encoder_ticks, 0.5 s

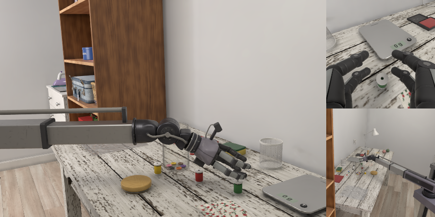R joints 77 206 240 0 -29 90, 314 -1110 87, 20 -86 -48, -97 -23 0, 40, tips 18 -28 147, 18 28 147, -18 28 147, -18 -28 147. Torso joints 654. Camera -626 -1162 458, 94 29 -20, 29 -96 -4
2919,206,240,2043,1723,3077,40,18,-28,147,18,28,147,-18,28,147,-18,-28,147,654

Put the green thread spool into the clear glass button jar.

2921,218,252,2045,1598,3075,40,18,-28,147,18,29,147,-18,29,147,-18,-29,147,654
